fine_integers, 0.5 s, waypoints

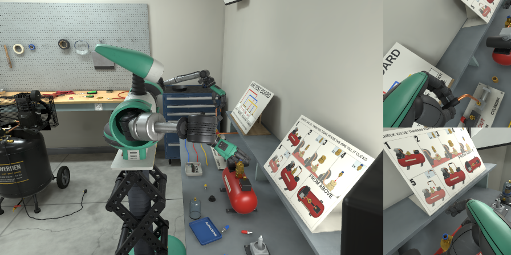R 478 -92 260, 64 36 -68, 50 -87 1, 89, tips 15 -4 124, 23 99 126, 6 102 125, -10 41 66, -22 39 59. L 443 351 372, 1 0 -100, -87 50 -1, 8, tips 15 -35 124, 24 -58 125, 6 -58 125, -10 -43 56, -22 -42 51. Base. Camera 184 -1119 818, 6 93 -37, 100 -6 0
47840,-9202,26047,-26119,-7018,-11529,8923,1519,-404,12417,2329,9850,12577,611,10188,12503,-995,4053,6561,-2173,3927,5920,44285,35129,37204,-15663,27164,-64,811,1538,-3488,12356,2377,-5803,12528,602,-5796,12519,-1010,-4305,5583,-2217,-4219,5064,0,0,0

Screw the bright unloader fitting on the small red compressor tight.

48294,-9145,25831,-23652,-14861,-7048,4206,1516,2173,12417,2328,7529,12526,608,7732,12505,-999,4061,6571,-2153,3924,5925,44277,35103,37226,-15662,27160,-55,0,1706,-4691,11954,2239,-5171,12264,627,-5261,12281,-1020,-4321,5570,-2181,-4227,5071,-7,-1,0
